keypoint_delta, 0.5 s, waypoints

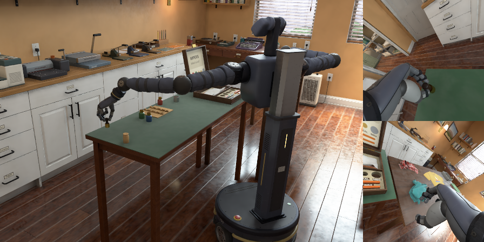R 680 526 2388, -4 98 17, -23 -18 96, 39, tips 15 20 124, 24 74 126, 7 74 125, -10 40 66, -21 39 59. L -387 640 1635, 0 100 1, 99 0 11, 13, tips 14 -32 124, 24 -60 127, 6 -59 125, -10 -43 56, -22 -42 51. Base. Camera 1510, 1 37 93, 100 -3 0

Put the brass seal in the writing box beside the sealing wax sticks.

R501501500498498504500500495t500500500i500500500m500500500r500500500l500500499 L636461598487500493512500506t503486496i498510497m500505498r500500500l500500500 B500500500
